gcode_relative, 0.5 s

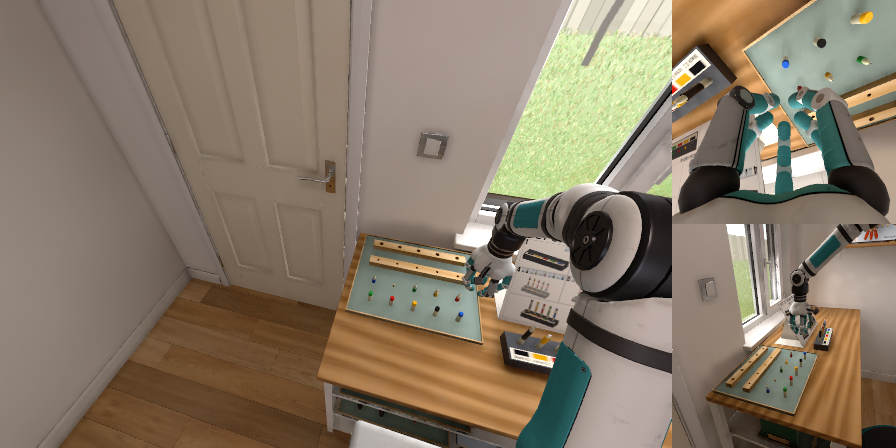R 595 -46 164, 0 -1 -100, 99 14 0, 28, tips 0 -22 146, 21 -7 147, 13 17 146, -13 18 147, -21 -7 146. Base. Camera 22 210 845, 70 21 -68, 28 -96 0

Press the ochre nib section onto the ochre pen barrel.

G91 G1 X39.5 Y75.6 Z-50.3 A0.0 B0.0 C0.0 S28.3
